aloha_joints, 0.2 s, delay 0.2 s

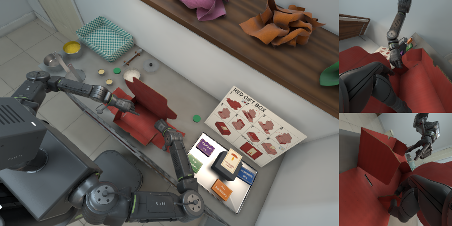R joints 55 57 -81 107 89 -29 -65, 480 -134 40, 42 12 -90, -5 99 11, 0, tips 15 29 91, 17 41 91, 6 38 53, -8 36 47, -18 35 42. L joints 43 52 -68 126 53 -35 -1, 417 35 103, 22 -28 -93, -32 88 -35, 59, tips 13 10 103, 13 -86 105, 5 -37 63, -8 -34 56, -18 -33 51. Torso joints 684. Base. Camera 206 -308 967, 37 19 -91, 61 -79 8
[0.756, 0.907, -1.181, 2.194, 0.933, -0.611, -0.022, 0.73, 0.013, 0.010, 0.103, 0.013, -0.086, 0.105, 0.005, -0.037, 0.063, -0.008, -0.034, 0.056, -0.018, -0.033, 0.051, 0.956, 1.002, -1.419, 1.871, 1.555, -0.513, -1.130, 0.00, 0.015, 0.029, 0.091, 0.017, 0.041, 0.091, 0.006, 0.038, 0.053, -0.008, 0.036, 0.047, -0.018, 0.035, 0.042, 0.684, 0.000, 0.000, 0.000]

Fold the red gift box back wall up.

[0.784, 1.086, -1.257, 2.140, 1.867, -0.355, -1.133, 0.73, 0.013, 0.010, 0.104, 0.013, -0.090, 0.103, 0.005, -0.037, 0.062, -0.009, -0.034, 0.056, -0.018, -0.033, 0.051, 0.952, 0.997, -1.420, 1.861, 1.558, -0.511, -1.138, 0.00, 0.018, 0.038, 0.087, 0.019, 0.030, 0.082, 0.006, 0.038, 0.052, -0.008, 0.035, 0.047, -0.018, 0.035, 0.042, 0.685, 0.000, 0.000, 0.000]
